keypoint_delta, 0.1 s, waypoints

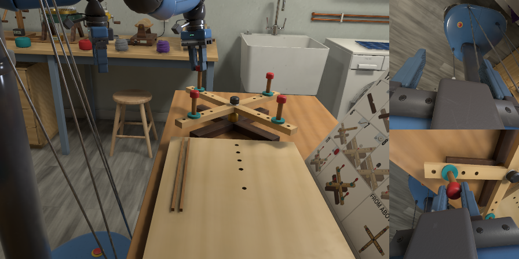R 23 274 1108, 12 98 -13, 84 -17 -52, 25. L -296 262 1045, 0 100 0, 39 0 -92, 94. Base. Camera 438, 1 42 91, 100 -3 0

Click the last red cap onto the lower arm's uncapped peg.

R504502496519497489477506515 L501499500 B500501500
